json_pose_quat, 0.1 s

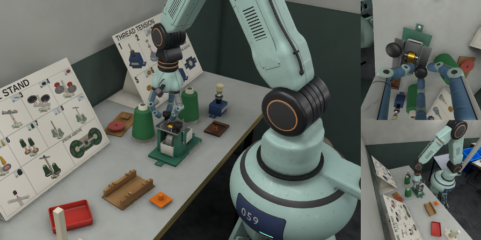R -13 -407 129, 0 0 -100, -1 -100 0, 33, tips 0 -24 147, 21 13 147, -21 13 146. Base. Camera 806 410 808, -63 -58 -52, -69 72 3
{"arm": {"position": [-0.013, -0.407, 0.129], "rotation": [0.002, 1.000, -0.006, 0.000], "gripper": 0.033, "thumb": [0.000, -0.024, 0.147], "index": [0.021, 0.013, 0.147], "middle": [-0.021, 0.013, 0.146]}, "base": [0.000, 0.000, 0.000]}

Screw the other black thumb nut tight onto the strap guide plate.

{"arm": {"rotation": [0.002, 0.971, 0.240, 0.001], "thumb": [0.000, -0.023, 0.147], "index": [0.020, 0.012, 0.146]}}
